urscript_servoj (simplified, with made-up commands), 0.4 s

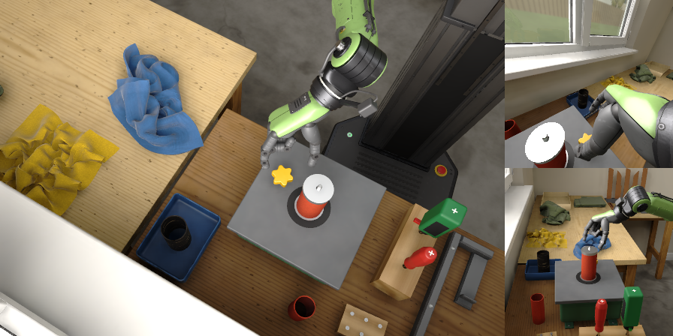R joints -8 30 121 -78 85, 467 -326 1023, 40 21 -89, 46 -89 0, 48, tips 15 4 124, 15 90 125, 6 44 74, -10 40 66. Torso joints 872. Base. Camera 798 -294 1775, -36 -11 -93, -39 92 4
servoj([-0.1326, 0.5284, 2.1158, -1.3623, 1.4876])
rq_move(128)
set_thumb([0.015, 0.004, 0.124])
set_index([0.015, 0.090, 0.125])
set_middle([0.006, 0.044, 0.074])
set_ring([-0.010, 0.040, 0.066])
set_torso([0.872])
set_base([0.000, 0.000, 0.0000])

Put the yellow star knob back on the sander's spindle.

servoj([-0.2270, 0.5352, 1.9680, -1.0595, 1.5317])
set_ring([-0.010, 0.041, 0.066])
set_base([0.000, 0.000, 0.0004])
